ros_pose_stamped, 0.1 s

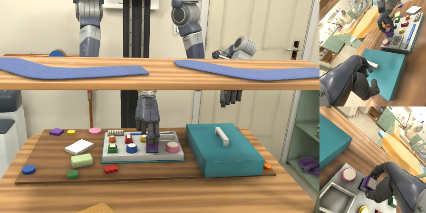R 561 28 78, 0 0 -100, 100 0 0, 35, tips 15 20 124, 24 71 125, 6 71 125, -10 43 56, -22 42 51. L 455 310 151, 0 0 -100, -82 58 0, 11, tips 18 -28 107, 17 -66 108, 6 -44 74, -10 -40 66, -21 -39 60. Base. Camera 1468 -67 541, -93 12 -35, 11 99 4
right_pose: {position: {x: 0.5606, y: 0.0285, z: 0.0775}, orientation: {x: -0.707, y: -0.707, z: 0.000, w: 0.002}}
right_gripper: {position: 0.0355}
right_thumb: {thumb_x: 0.0153, thumb_y: 0.0202, thumb_z: 0.1245}
right_index: {index_x: 0.0238, index_y: 0.0708, index_z: 0.1255}
right_middle: {middle_x: 0.0059, middle_y: 0.0705, middle_z: 0.1254}
right_ring: {ring_x: -0.0102, ring_y: 0.0434, ring_z: 0.0556}
right_little: {little_x: -0.0218, little_y: 0.0417, little_z: 0.0510}
left_pose: {position: {x: 0.4548, y: 0.3100, z: 0.1510}, orientation: {x: 0.461, y: -0.888, z: 0.000, w: 0.000}}
left_gripper: {position: 0.0113}
left_thumb: {thumb_x: 0.0177, thumb_y: -0.0283, thumb_z: 0.1066}
left_index: {index_x: 0.0174, index_y: -0.0658, index_z: 0.1077}
left_middle: {middle_x: 0.0064, middle_y: -0.0436, middle_z: 0.0741}
left_ring: {ring_x: -0.0097, ring_y: -0.0403, ring_z: 0.0661}
left_little: {little_x: -0.0210, little_y: -0.0388, little_z: 0.0598}
base: {forward: 0.0000, left: 0.0000, turn_left: 0.000}

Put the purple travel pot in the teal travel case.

right_pose: {position: {x: 0.5611, y: 0.0284, z: 0.0728}, orientation: {x: -0.706, y: -0.709, z: 0.001, w: 0.002}}
right_gripper: {position: 0.0202}
right_thumb: {thumb_x: 0.0162, thumb_y: 0.0329, thumb_z: 0.1224}
right_index: {index_x: 0.0228, index_y: 0.0665, index_z: 0.1246}
right_middle: {middle_x: 0.0058, middle_y: 0.0643, middle_z: 0.1234}
right_ring: {ring_x: -0.0104, ring_y: 0.0437, ring_z: 0.0552}
right_little: {little_x: -0.0213, little_y: 0.0417, little_z: 0.0512}
left_pose: {position: {x: 0.4547, y: 0.3101, z: 0.1510}, orientation: {x: 0.461, y: -0.888, z: -0.001, w: 0.000}}
left_gripper: {position: 0.0117}
left_thumb: {thumb_x: 0.0178, thumb_y: -0.0283, thumb_z: 0.1066}
left_index: {index_x: 0.0172, index_y: -0.0654, index_z: 0.1076}
left_middle: {middle_x: 0.0064, middle_y: -0.0438, middle_z: 0.0741}
left_ring: {ring_x: -0.0098, ring_y: -0.0405, ring_z: 0.0654}
left_little: {little_x: -0.0207, little_y: -0.0387, little_z: 0.0597}
base: {forward: 0.0001, left: 0.0001, turn_left: 0.000}
